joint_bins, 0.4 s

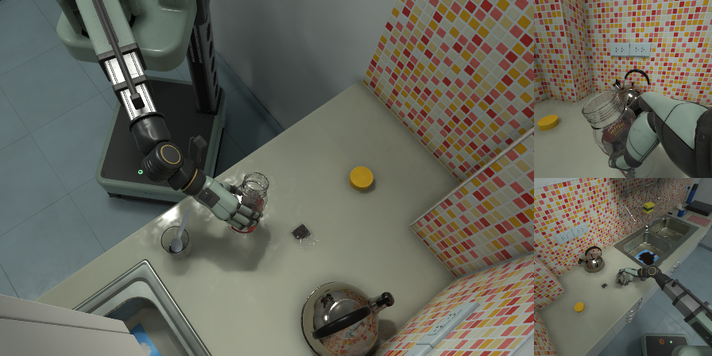R joints -32 86 59 59 50 -47 -23, 512 463 989, -24 54 -81, 74 64 21, 67, tips 13 8 124, 21 91 125, 4 89 125, -12 86 122. Torso joints 651. Camera 838 521 2004, -36 -2 -93, -13 99 3

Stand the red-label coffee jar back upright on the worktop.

131 116 116 116 155 139 152 139 128 128 128 128 128 128 128 128 128 128 128 128 128
